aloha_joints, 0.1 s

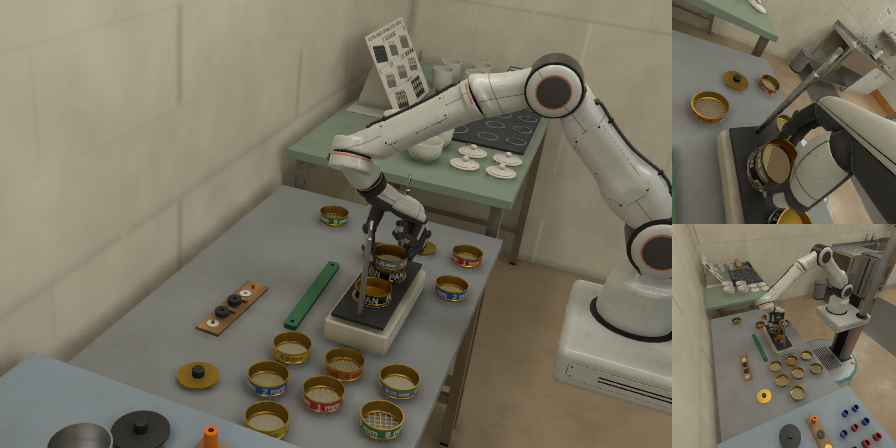R joints -5 38 87 -55 102 114, 584 -54 868, -2 1 -100, -68 -73 0, 73, tips 21 18 177, 33 113 178, 9 113 178, -15 61 79, -31 59 72. Torso joints 493. Base. Camera 223 1408 1688, 29 -84 -45, -93 -37 9
[-0.089, 0.666, 1.526, -0.960, 1.788, 1.987, 0.54, 0.021, 0.018, 0.177, 0.033, 0.113, 0.178, 0.009, 0.113, 0.178, -0.015, 0.061, 0.079, -0.031, 0.059, 0.072, 0.493, 0.000, 0.000, 0.000]

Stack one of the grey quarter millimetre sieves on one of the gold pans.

[-0.089, 0.671, 1.531, -0.955, 1.775, 1.997, 0.43, 0.022, 0.037, 0.175, 0.032, 0.103, 0.177, 0.009, 0.104, 0.177, -0.015, 0.061, 0.079, -0.030, 0.059, 0.072, 0.493, 0.000, 0.000, 0.000]
